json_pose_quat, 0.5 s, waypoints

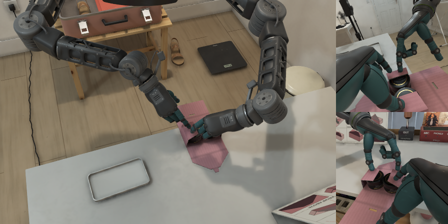R 554 157 896, -16 55 -82, 95 30 1, 66, tips 15 -9 124, 16 102 124, 6 44 74, -10 40 66. L 619 226 902, -30 -28 -91, -34 92 -17, 44, tips 15 -7 124, 15 -87 126, 7 -44 74, -10 -40 66. Base. Camera 1182 97 1723, -61 1 -80, 0 100 1
{"right": {"position": [0.554, 0.157, 0.896], "rotation": [0.240, -0.563, -0.769, -0.184], "gripper": 0.066, "thumb": [0.015, -0.009, 0.124], "index": [0.016, 0.102, 0.124], "middle": [0.006, 0.044, 0.074], "ring": [-0.010, 0.040, 0.066]}, "left": {"position": [0.619, 0.226, 0.902], "rotation": [0.174, 0.158, -0.965, 0.114], "gripper": 0.044, "thumb": [0.015, -0.007, 0.124], "index": [0.015, -0.087, 0.126], "middle": [0.007, -0.044, 0.074], "ring": [-0.010, -0.040, 0.066]}, "base": [0.000, 0.000, 0.000]}

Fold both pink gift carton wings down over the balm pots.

{"right": {"position": [0.553, 0.156, 0.895], "rotation": [0.240, -0.563, -0.769, -0.183], "gripper": 0.064, "index": [0.015, 0.098, 0.126], "middle": [0.006, 0.043, 0.074]}, "left": {"position": [0.619, 0.223, 0.888], "rotation": [0.186, 0.174, -0.967, 0.031], "gripper": 0.045, "thumb": [0.015, -0.006, 0.124], "index": [0.015, -0.088, 0.125]}}
